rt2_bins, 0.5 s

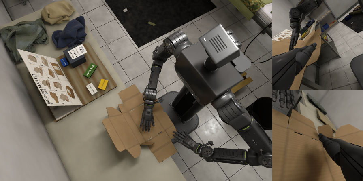R 335 -7 847, 11 10 -99, 61 78 15, 16, tips 47 87 63, 22 119 83, 5 111 100, -15 121 83, -34 103 71. L 202 227 829, 6 -20 -98, -29 93 -21, 25, tips 46 -87 63, 23 -120 81, 4 -129 85, -15 -121 82, -34 -105 70. Base. Camera 596 178 2189, -21 -28 -94, -85 53 3

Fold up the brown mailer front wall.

0 154 107 147 111 145 212 180 128 128 128 128 129 127 128 133 123 128 128 128 128 128 128 94 92 78 101 119 127 176 128 128 128 128 128 128 128 128 128 128 128 128 128 128 128 128 128 128
